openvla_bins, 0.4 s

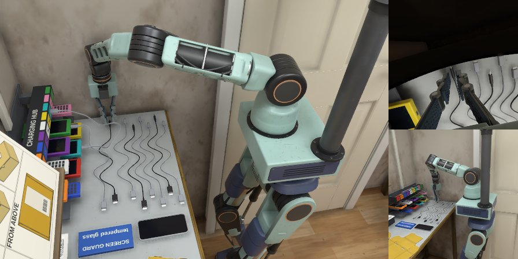R -323 -42 1364, -3 74 67, 98 -13 18, 16. Base. Camera 929, 3 -74 -67

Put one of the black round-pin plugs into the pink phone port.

128 135 136 128 128 129 0 128 128 128
